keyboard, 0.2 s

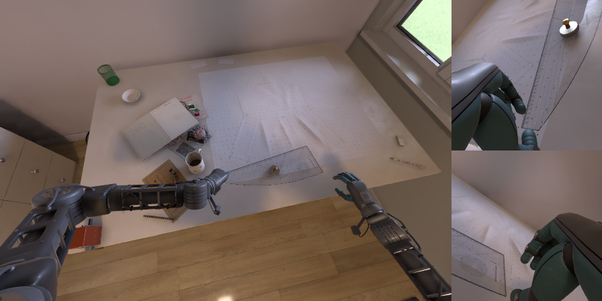R 474 701 182, -8 85 52, -12 -52 84, 36, tips 15 21 124, 21 73 125, 4 72 125, -12 73 122. L -23 717 183, 0 100 0, -56 0 -83, 14, tips 17 -26 106, 18 -65 107, 6 -44 73, -10 -40 65. Base. Head 12 64. Camera 1557, 0 90 44, 100 0 0

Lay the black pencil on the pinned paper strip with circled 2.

L> a44 f2 s15 q5 x3 thumb 0 -3 -1 index 1 4 -1 ring 0 0 -1
